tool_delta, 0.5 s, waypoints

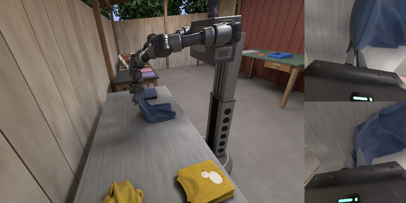R -172 478 1120, -6 100 -1, 99 6 13, 9. L -153 479 979, -5 100 -1, 99 5 13, 8. Base. Camera 680, -4 45 89, 100 9 0

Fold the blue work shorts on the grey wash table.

R500494504499500500496 L500494504499500500497 B608500499
